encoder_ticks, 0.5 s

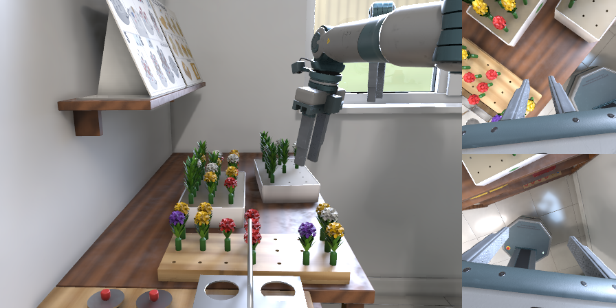R joints 107 28 -82 128 -69 93 -78, 412 -77 301, 0 0 -100, 0 -100 0, 128. L joints 111 80 -108 129 89 -80 32, 474 415 192, 20 -6 -98, -28 -96 0, 41. Torso joints 658. Base. Camera 201 1231 401, 49 -84 -23, -86 -50 -1
3267,2369,1112,3506,1266,3105,1155,128,3314,2963,824,3513,3055,1137,2411,41,658,0,0,2048

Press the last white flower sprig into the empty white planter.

3267,2369,1112,3505,1266,3106,1153,128,3339,3183,810,3519,3038,1090,2193,41,657,0,0,2048
